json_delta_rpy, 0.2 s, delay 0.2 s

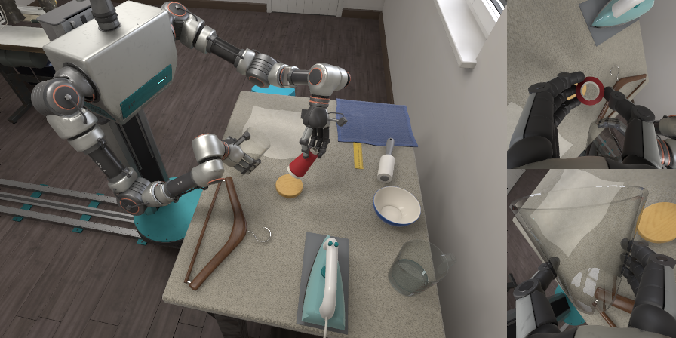R 493 26 124, 12 69 -71, 86 -43 -27, 92, tips 0 -59 145, 23 50 146, 0 52 146, -23 51 146. L 716 66 205, 14 -52 -84, -27 -84 48, 37, tips 0 26 144, 23 -19 145, 0 -29 147, -23 -23 146. Camera 903 -618 944, -33 56 -76, 88 48 -3

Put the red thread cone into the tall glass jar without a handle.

{"right": {"position": {"x": -1.9, "y": -4.2, "z": 0.1}, "rotation": {"roll": -5.2, "pitch": 4.8, "yaw": -1.3}, "grip": 0.62}, "left": {"position": {"x": -27.2, "y": 20.0, "z": 6.9}, "rotation": {"roll": -3.8, "pitch": 6.5, "yaw": 2.1}, "grip": 0.18, "index": {"index_x": 0.0, "index_y": -1.0, "index_z": 0.8}}}
